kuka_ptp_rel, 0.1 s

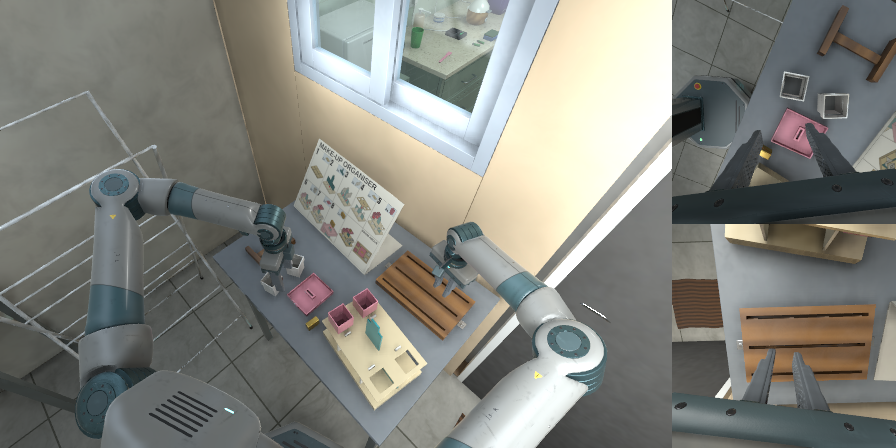R joints 104 32 -118 81 105 -72 75, 703 -238 119, 1 0 -100, 52 86 0, 27. L joints 109 43 -112 120 98 -75 -4, 522 202 158, 0 -1 -100, 97 23 0, 68. Torso joints 735. Base. Camera 111 -179 1088, 55 27 -79, 43 -90 -2

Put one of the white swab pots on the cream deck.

L: PTP_REL {A1 -1.10, A2 1.63, A3 -0.36, A4 -0.49, A5 -1.14, A6 0.31, A7 -5.37}
